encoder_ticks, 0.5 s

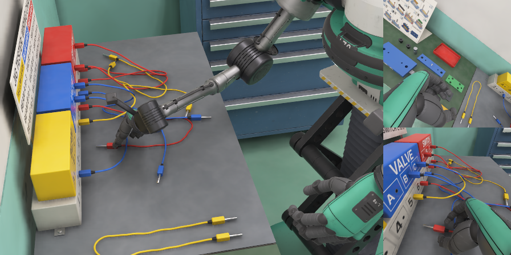R joints 33 12 -25 74 -26 -102 145, 563 -314 39, 50 -26 -83, -50 -87 -3, 13, tips 15 27 125, 15 67 126, 6 43 74, -10 41 66, -21 39 59. L joints 53 112 -52 127 119 -35 63, 422 304 318, 14 -81 -57, -81 -42 40, 25, tips 15 -26 124, 21 -67 126, 4 -67 125, -12 -68 122, -27 -69 109. Torso joints 272. Base. Camera 804 769 939, -30 -72 -62, -91 41 -3
2421,2186,1759,2886,1755,888,3700,13,15,27,125,15,67,126,6,43,74,-10,41,66,-21,39,59,2651,3324,1456,3490,3398,1645,2768,25,15,-26,124,21,-67,126,4,-67,125,-12,-68,122,-27,-69,109,272,0,0,2048

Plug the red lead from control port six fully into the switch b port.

2443,2201,1781,2861,1808,901,3613,13,14,26,124,15,67,125,6,44,74,-10,40,65,-21,39,60,2650,3323,1457,3490,3397,1645,2770,26,15,-26,124,21,-66,126,4,-67,125,-12,-68,122,-27,-70,109,272,0,0,2048
